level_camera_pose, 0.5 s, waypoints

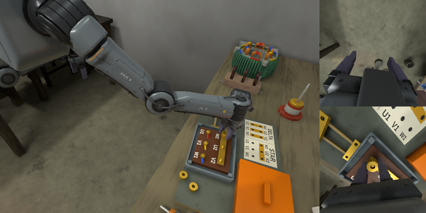R 332 665 582, 0 100 -1, 54 0 -84, 32. L -467 652 1024, 0 100 0, 78 0 -62, 94. Base. Camera 1665, 3 66 75, 100 -4 0
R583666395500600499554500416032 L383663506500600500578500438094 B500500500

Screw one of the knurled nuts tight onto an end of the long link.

R583666395500600499465499406001
